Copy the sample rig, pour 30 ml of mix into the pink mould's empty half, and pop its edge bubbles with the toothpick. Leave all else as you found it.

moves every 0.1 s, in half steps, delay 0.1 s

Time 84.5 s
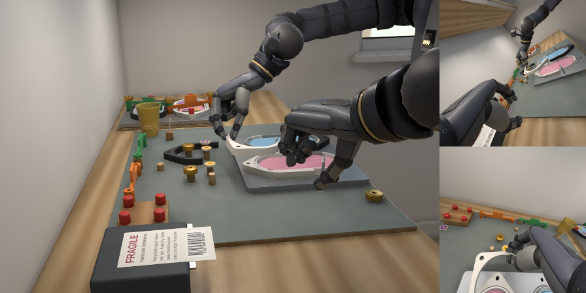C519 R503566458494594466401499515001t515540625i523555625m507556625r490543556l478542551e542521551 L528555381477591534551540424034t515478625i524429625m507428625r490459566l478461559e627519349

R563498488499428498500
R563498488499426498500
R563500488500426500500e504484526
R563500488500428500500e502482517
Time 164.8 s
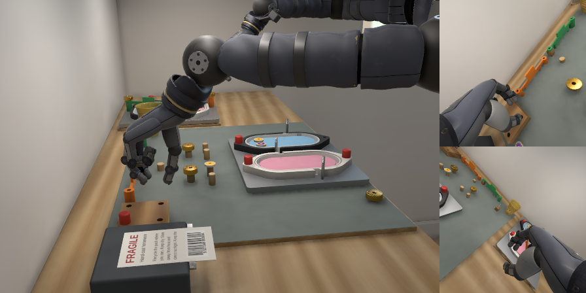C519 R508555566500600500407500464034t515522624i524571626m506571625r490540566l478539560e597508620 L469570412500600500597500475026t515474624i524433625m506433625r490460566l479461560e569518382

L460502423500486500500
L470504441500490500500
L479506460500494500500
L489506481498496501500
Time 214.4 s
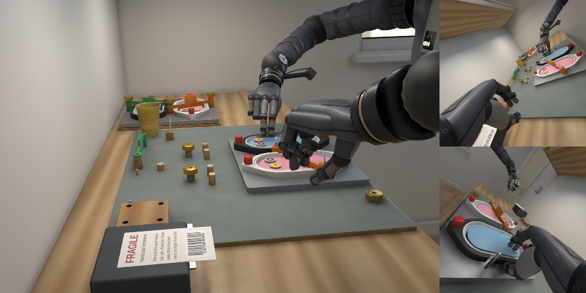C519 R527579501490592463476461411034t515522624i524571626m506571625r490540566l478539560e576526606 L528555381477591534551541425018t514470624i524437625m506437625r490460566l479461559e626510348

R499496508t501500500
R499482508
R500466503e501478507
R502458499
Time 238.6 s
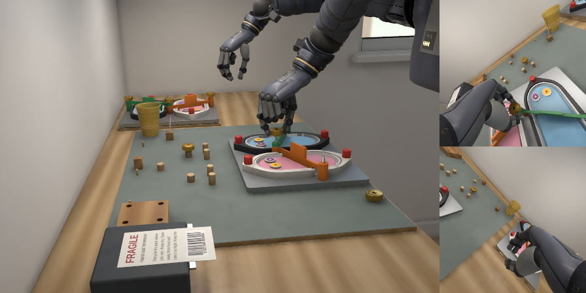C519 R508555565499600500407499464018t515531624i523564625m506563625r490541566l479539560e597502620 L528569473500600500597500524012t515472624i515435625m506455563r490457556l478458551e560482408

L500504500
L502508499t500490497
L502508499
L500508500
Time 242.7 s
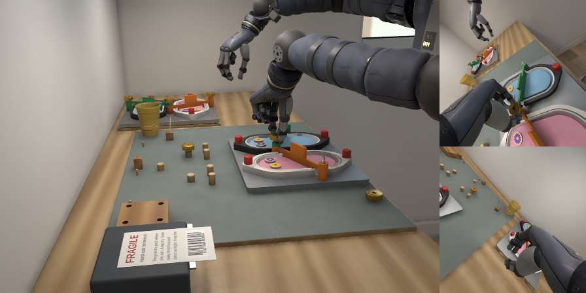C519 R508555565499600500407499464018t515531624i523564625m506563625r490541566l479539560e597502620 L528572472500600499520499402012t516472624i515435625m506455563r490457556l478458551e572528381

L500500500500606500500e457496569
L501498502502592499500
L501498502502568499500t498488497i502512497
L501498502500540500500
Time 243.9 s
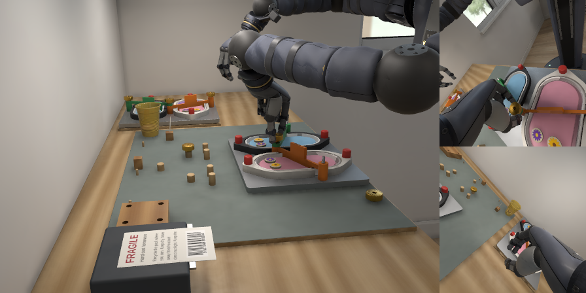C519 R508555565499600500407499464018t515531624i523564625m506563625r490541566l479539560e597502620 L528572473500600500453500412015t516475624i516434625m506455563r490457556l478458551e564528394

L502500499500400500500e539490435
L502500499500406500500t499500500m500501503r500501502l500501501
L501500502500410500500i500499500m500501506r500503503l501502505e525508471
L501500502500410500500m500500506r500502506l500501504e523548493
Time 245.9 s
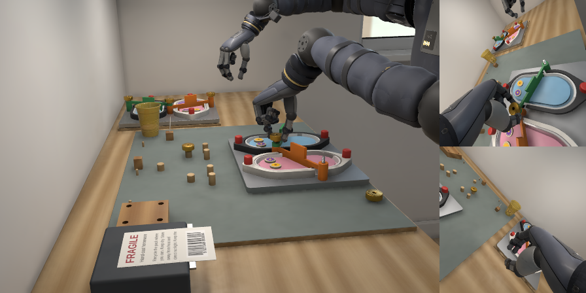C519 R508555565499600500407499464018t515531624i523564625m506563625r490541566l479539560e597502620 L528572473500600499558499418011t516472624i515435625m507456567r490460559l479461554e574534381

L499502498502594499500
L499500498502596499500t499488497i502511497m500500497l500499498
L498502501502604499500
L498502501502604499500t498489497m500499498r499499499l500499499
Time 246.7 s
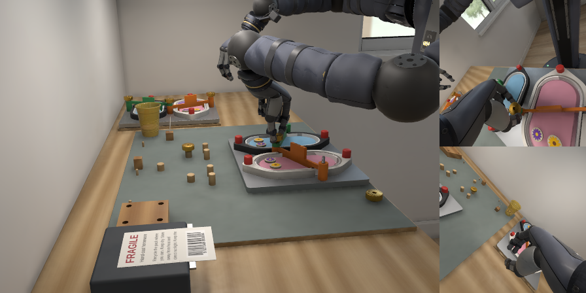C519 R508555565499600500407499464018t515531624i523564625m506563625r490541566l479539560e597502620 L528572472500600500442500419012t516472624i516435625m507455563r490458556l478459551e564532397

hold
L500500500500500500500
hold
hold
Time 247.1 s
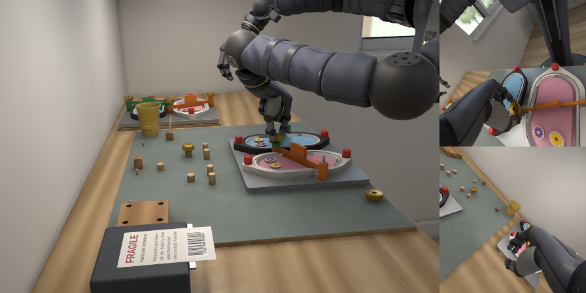C519 R508554565499600500407499464018t515531624i523564625m506563625r490541566l479539560e597502620 L528572472499600501438500422012t516472624i516435625m507455563r490457556l478458550e563531398

hold
L500500500
hold
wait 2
L498500501499498498500t497490497
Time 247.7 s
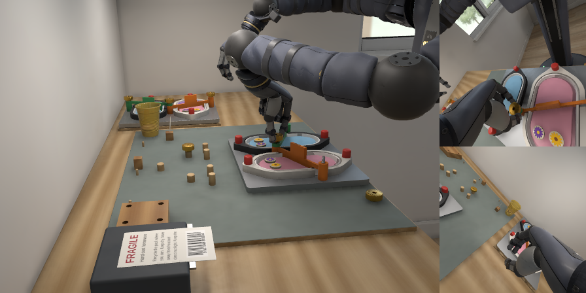C519 R508555565499600500407499464018t515531624i523564625m506563625r490541566l479539560e597502620 L528572472499600501438500421012t516472624i515435625m507455563r490457556l478458550e563531398

L498500504499492498500t499495499i501505499
L498500504499476498500t500501500i500499500
L500500503500456500500t500502500i500498500
L500502500500428500500t500502500i500497500
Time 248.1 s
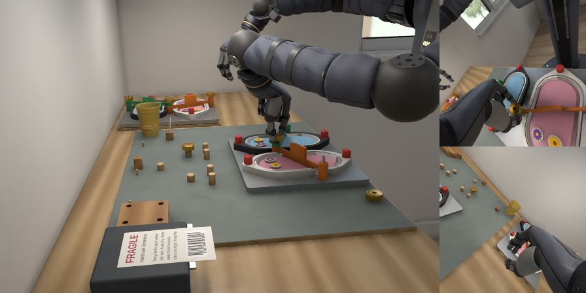C519 R508555565499600500407499464018t515531624i523564625m506563625r490541566l479539560e597502620 L528572473500600500449500414014t516474624i516434625m507455563r490457556l478458550e564532397

L500502500500404500500i500497500
L502500499500396500500t501501500e540498436
L503498500500400500500
L501498502501402502500t500501500m500501504r500501502l500501501e533536480
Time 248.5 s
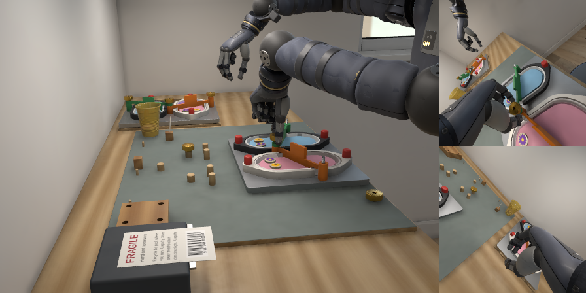C519 R508555565499600500407499464018t515531624i523564625m506563625r490541566l479539560e597502620 L528572472500600499515499401018t516476624i516431625m507455563r490457555l478458550e571533385

L501500502501400502500i499499500m500502507r500502506l501502505e533580511
L500502500500396500500m500502507r500501504l501502504e521576530
L499500498500390500500t499500500m500500506r500501503l501501506
L497500500500388500500t499495500i500504500m499499505r500501506l501501505
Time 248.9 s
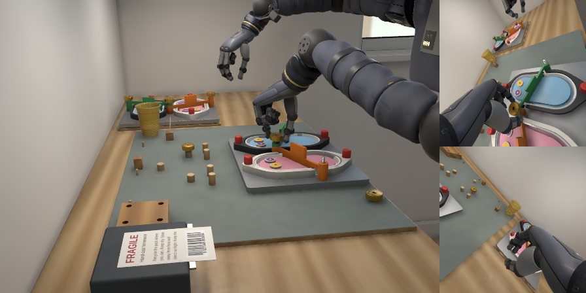C519 R508554565499600500407499464018t515531624i523564625m506563625r490541566l479539560e597502620 L528572473500600500578500437018t516476624i515430625m507458570r490458560l478460555e577544385

L498500501499386498500
L500500500499398498500i500505500l500500502
L502502499497420500500t500501500i500505500m500500501
L502502499497462500500i500505500
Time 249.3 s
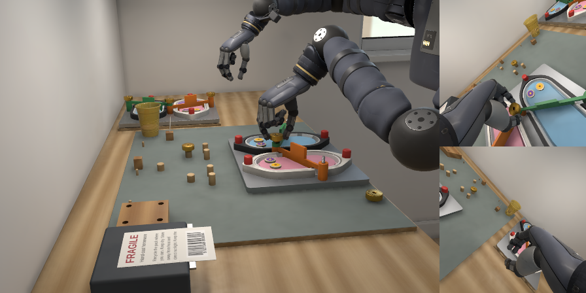C519 R508555566499600500407500464018t515531624i523564625m506563625r490541566l479539560e597502620 L528572473500600501599500515014t514474625i515434626m506457574r490460566l479461559e572553402

L502502499497512500500t501496499i501503499
L502502499499558498500t501490498i501507498m500500498r500500498l500500498
L502502499499590498500t501486497i502512496m500500497r500500497l501500497e520472422
L502500499499606498500i502513496m500500497r500500497
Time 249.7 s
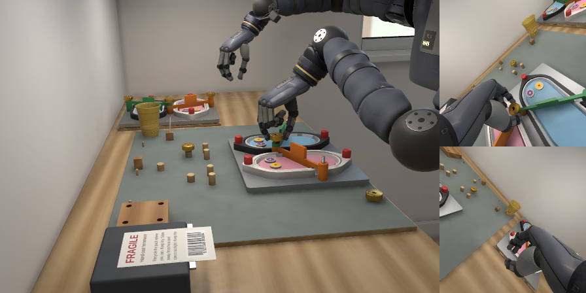C519 R508555565499600500407499464018t515531624i523564625m506563625r490541566l479539560e597502620 L528572473500600500600500491012t516472624i515435625m506457573r490460565l478461558e573552399

L502500499500612500500m500500497r500500497l501499497
L500500500502612499500m500500497r500500497
L500500500502606499500t500488497m500500497r500500497l500500498e497458469
L499500498502604499500m500500497r500500497l500500498
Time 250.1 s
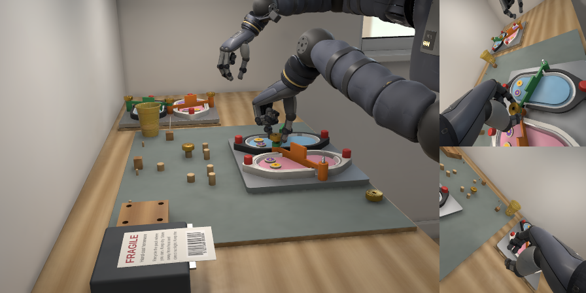C519 R508555565499600500407499464018t515531624i523564625m506563625r490541566l479539560e597502620 L528572473500600499562499422011t516472624i516435625m506457569r490460561l479460555e577544385

L499500498502602499500
L500500500502604499500m500500497r500499497l500499498
L500500500502608499500
L500500500502606499500m500500497l500499498
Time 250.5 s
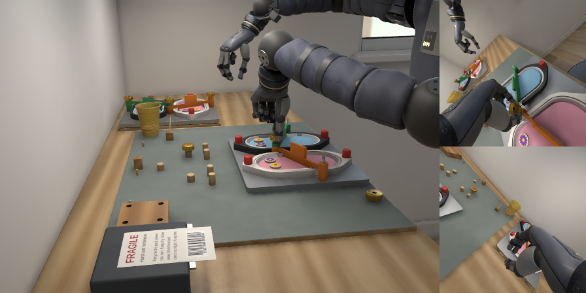C519 R508554565499600500407499464018t515531624i523564625m506563625r490541566l479539560e597502620 L528572472500600499491499400011t516472624i516435625m506456566r490459558l479459553e572538387

L498500501502588499500
L498500501502564499500m500499498r499499499l500499499e468474546
L500498500502534499500
hold
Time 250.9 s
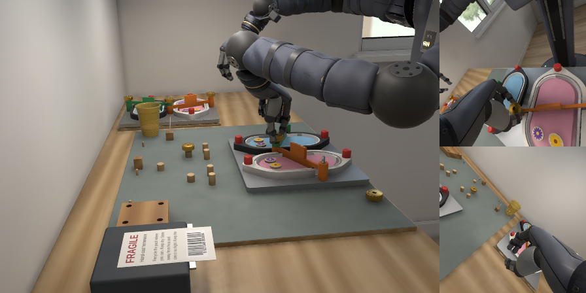C519 R508554565499600500407499464018t515531624i523564625m506563625r490541566l479539560e597502620 L528572472500600500439500421012t517472624i516436625m506456563r490458556l478458551e564535399

Lt497487497m500499500r500499499
hold
Lt499491498i501509498r500499500
L500500503500496500500t500498499i500503499r500500501
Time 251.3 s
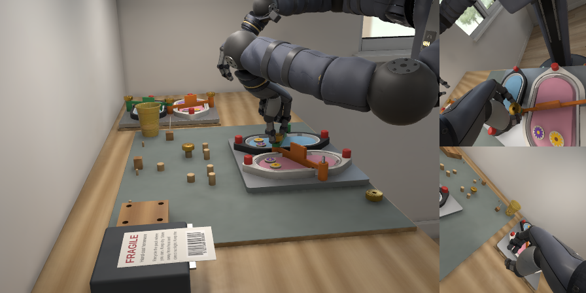C519 R508555565499600500407499464018t515531624i523564625m506563625r490541566l479539560e597502620 L528572472500600500438500422012t516472625i516435625m506455563r490457556l478458551e563534400

L500500503500490500500t501501500i500499500m500501500r500501500
L498500501500474500500t501502500i500498500
L500500500500454500500t500503500i500496500
L502502499500424500500
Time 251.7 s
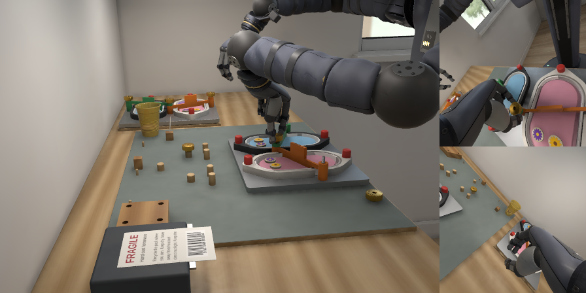C519 R508555566499600500407499464018t515531624i523564625m506563625r490541566l479539560e597502620 L528572473500600500449500414015t517475625i516434625m506456563r490458556l478458551e564534398

L502500499498402501500
L502498499500396500500m500500501r500500501l500501501
L501500502502396499500t499500500m500501506r500502503l500502504e540524460
L501502502502394499500i500499500r500501506l500501503e540564494
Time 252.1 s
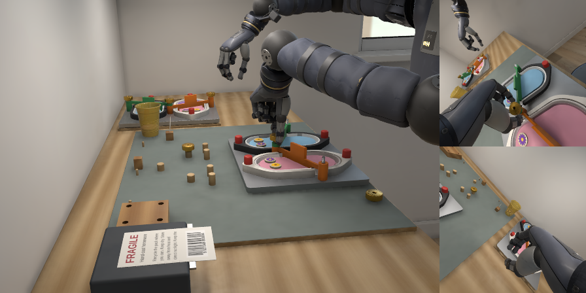C519 R508554565499600500407499464018t515531624i523564625m506563625r490541566l479539560e597502620 L528572472500600499517499401019t517477625i516431625m506456563r490458557l478459551e572537386

L500500500500390500500m500500506r500501504l501501505e532578522
L499500498500388500500t499500500m500500506
L498498501498388501500t499496500i499502500m500500505r500500505l501501505
L498500501498388501500t499494500i499504500
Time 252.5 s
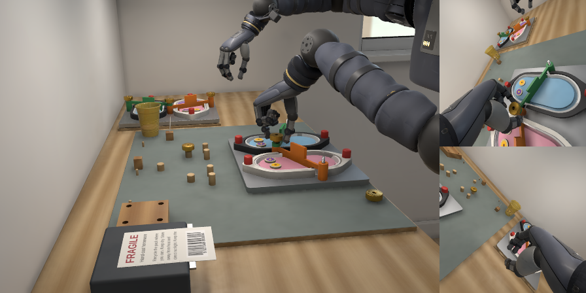C519 R508554565499600500407499464018t515531624i523564625m506563625r490541566l479539560e597502620 L528572472500600501583500444019t515477625i516430625m506457572r490460562l478460557e579549387

L500500500499388498500
L500500500499406498500t500499500i500505500
L500500500497434500500t501497499i501501500
L500502500497482500500t501492498i501505499r500500499l500500499
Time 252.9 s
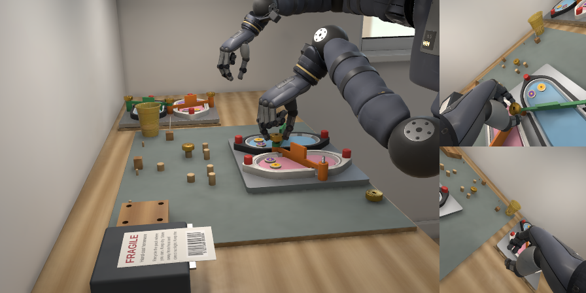C519 R508555566499600500407499464018t515531624i523564625m506563625r490541566l479539560e597502620 L528572473500600502599500514014t514474625i515434625m506457574r490460566l479461560e575556403

L502502499497532500500t502487497i502509497m500500497r500500497l500500497
L502502499499572498500t502486497i502512497l501500497
L499502498499598498500t501487497m500500497r500500497
L500502500500610500500i501512497m500500497r500500497l501499497
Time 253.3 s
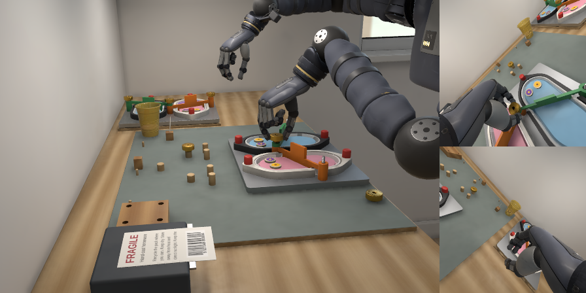C519 R508555565499600500407499464018t515531624i523564625m506563625r490541566l479539560e597502620 L528572473500600500599500484011t516471624i516435625m506457571r490460563l479461557e576555400

L500502500500614500500i501511497m500500497
L500502500502612499500m500500497r500500497l500500498
L499502498502608499500m500500497r500499497l500500498
L499500498502608499500
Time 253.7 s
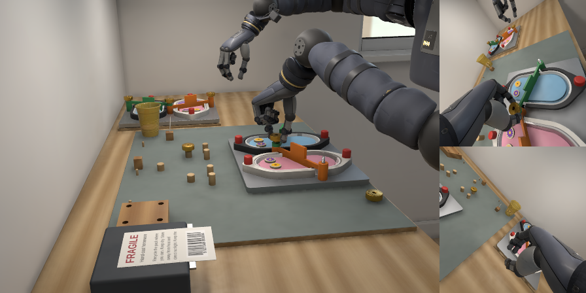C519 R508555565499600500407499464018t515531624i523564625m506563625r490541566l479539560e597502620 L528572473500600499556499417011t516472624i516435625m507457567r490460560l479460554e578548387

L498500501502608499500m500500497r500499498l500499498
L498502501502610499500
L498502501502612499500
L498500501502598499500t498487496m500499499r499499499l500499499
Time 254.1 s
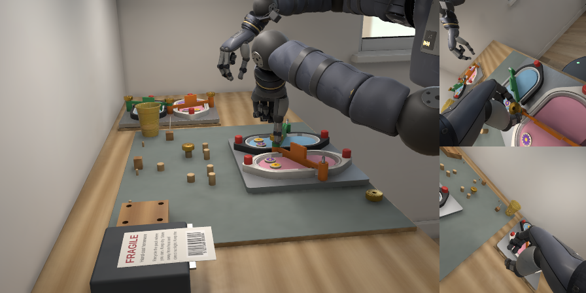C519 R508554565499600500407499464018t515531624i523564625m506563625r490541566l479539560e597502620 L528572472500600499480499402011t517472625i516435625m507457564r490459557l479459552e572542391

L500500503502574499500
L501500502502546499500
Lm500499499r500499499
hold
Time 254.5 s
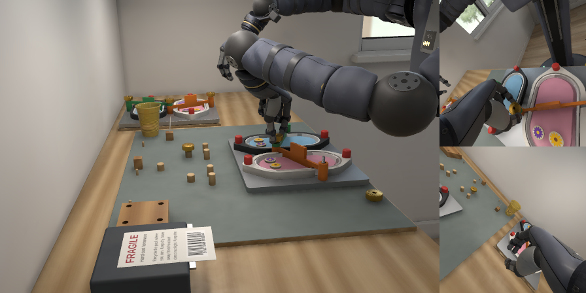C519 R508555565499600500407499464018t515531624i523564625m506563625r490541566l479539560e597502620 L528572472500600500438500421012t516472624i516435625m507456563r490458557l478458551e565539401

L500500503
Lt498489497i501510497
L500500503500498500500t499495499i500505499
L500500503500494500500t500501500i500499500
L500500503500480500500t500502500i500498500
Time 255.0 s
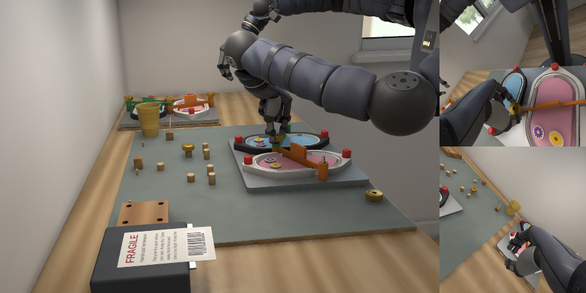C519 R508555565499600500407499464018t515531624i523564625m506563625r490541566l479539560e597502620 L528572472500600500438500421012t516472624i515435625m507455563r490457556l478458551e565539402

L500500503500464500500t500502500i500497500
L500500500500438500500t500502500i500497500
L502500499500410500500
L502500499500394500500
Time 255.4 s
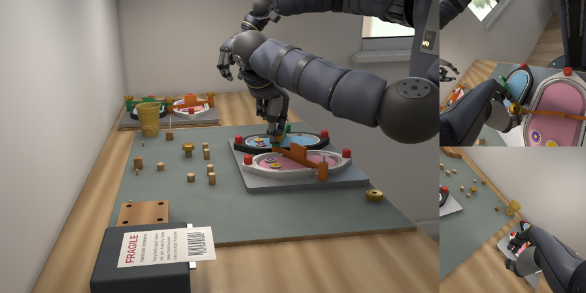C519 R508555566500600500407500464018t515531624i523564625m506563625r490541566l479539560e597502620 L528572473500600499462499407017t516475625i515432625m507455562r490457556l478458551e568541396

L502500499502392499500
L501500502502394499500t500501500m500501504r500501502l500501501e539534474
L501500502500394500500t499501500m500501506r500502506l500500503
L498500501500392500500i500499500m500500506r500500505l500501504e514538517
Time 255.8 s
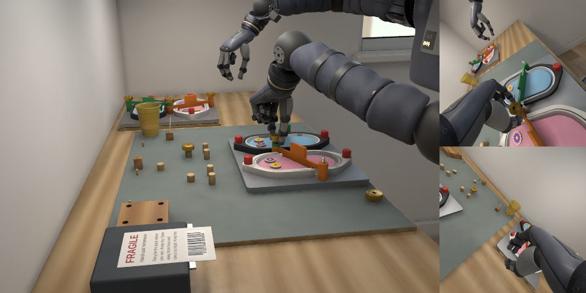C519 R508555565499600500407499464018t515531624i523564625m506563625r490541566l479539560e597502620 L528572472500600500539499408018t516476625i515431625m507455563r490458556l478459551e577546386

L497500500500390500500m500500506r500501503
L498500501500388500500t499494500i499504500m500501506r500501505l501502506
L500500500498386501500r500501505
L500500500497398500500t500494500i500504500l501501503
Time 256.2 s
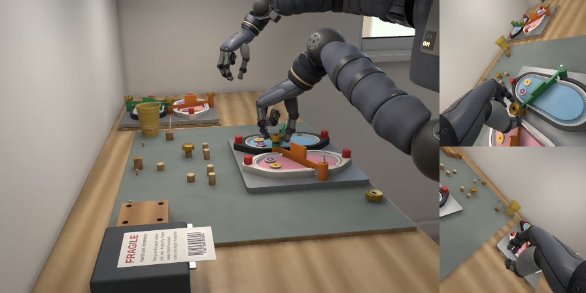C519 R508554565499600500407499464018t515531624i523564625m506563625r490541566l479539560e597502620 L528572472501600501593500464017t515476625i515431625m507456572r490460562l478460556e578554393

L500500500497422500500t501498500i501501500
L500500500t501494498i501506498r500500499l500500499
L500502500497512500500t501489496i501510497m500500497r500500497l500500497
L500502500499556498500t501487496i501512497l501500497
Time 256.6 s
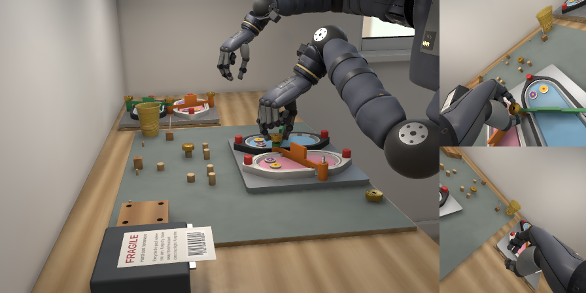C519 R508555566499600500407499464018t515531624i523564625m506563625r490541566l479539560e597502620 L528572473500600501598500519013t515473625i515434625m507457574r490460566l479461559e575558407

L502500499499590498500m500500497r500500497
L502500499499608498500m500500497r500500497l501499497e520466416
L500502500500612500500m500500497
L500500500502610499500i502511497m500500497r500500497l500500498
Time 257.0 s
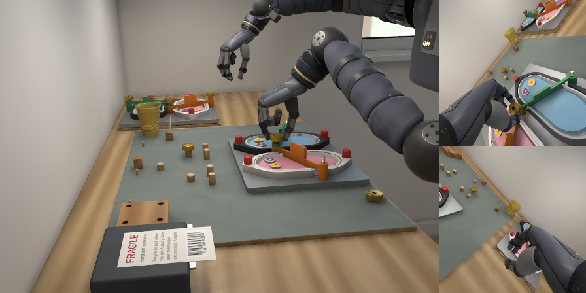C519 R508555565499600500407499464018t515531624i523564625m506563625r490541566l479539560e597502620 L528572473500600499592499462011t515472624i515435625m507457570r490460562l479461556e578554393

L499500498502610499500m500500497r500499497l500500498
L499502498502608499500
L500500500502608499500m500500497r500499498l500499498
L500500500502608499500
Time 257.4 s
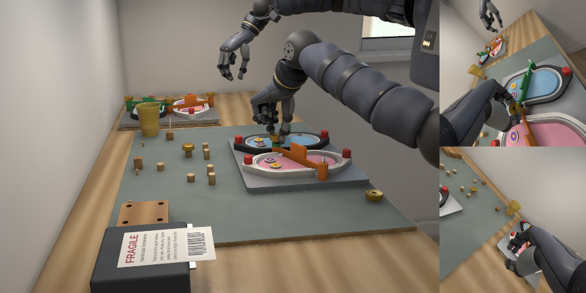C519 R508555565499600500407499464018t515531624i523564625m506563625r490541566l479539560e597502620 L528572472500600499536499407011t516472624i515435625m507457566r490459558l479460553e577546387

L498500501502610499500m500499498r500499498
L498500501502604499500
L498500501500584497500t499488497m500499499l500499499
L501500502500558497500r499499499
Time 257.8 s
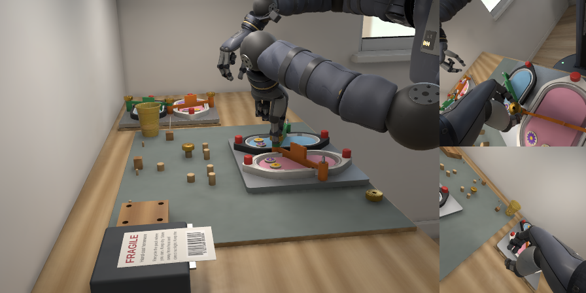C519 R508555565499600500407499464018t515531624i523564625m506563625r490541566l479539560e597502620 L528572472499600500460500408012t516472624i515435625m507456564r490458557l478459552e568541396

L501500502500530500500
hold
hold
hold
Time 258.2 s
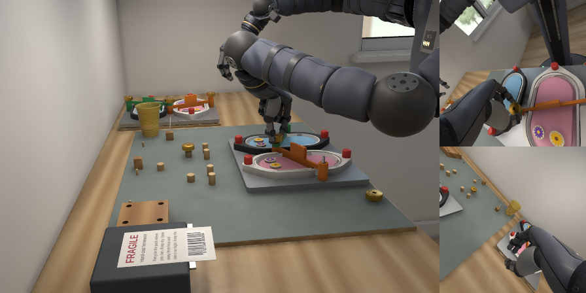C519 R508555565499600500407499464018t515531624i523564625m506563625r490541566l479539560e597502620 L528572472500600501437500422012t516472624i515435625m507455563r490458556l478458551e565539402

L500500503499496498500t499492498i501506498
L500500503499490498500t500499500i500501500
L500500500500474500500t500501500i500499500
L500500500500456500500t500502500i500497500
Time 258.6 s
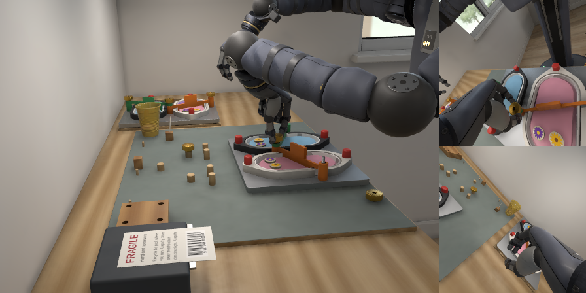C519 R508555565499600500407499464018t515531624i523564625m506563625r490541566l479539560e597502620 L528572473500600500440500420013t516473624i516435625m507455563r490458556l478458551e565539402

L500500500500428500500t500502500i500497500
L500502500500404500500
L502500499500392500500
L502498499500392500500
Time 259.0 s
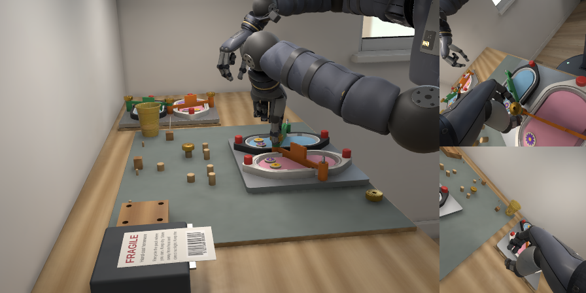C519 R508555565500600500407500464018t515531624i523564625m506563625r490541566l479539560e597502620 L528572473500600499486499401017t516476625i515432625m507455563r490458556l478458551e571543392

L501500502501394502500t500501500m500501504r500502502l500501501e537536481
L501500502500394500500i500499500m500501507r500502506l501502505e528548508
L500500500500392500500t499501500m500501507r500500505l500501504
L498500501500388500500t499497500i499501501m499500507r500500508l501501507
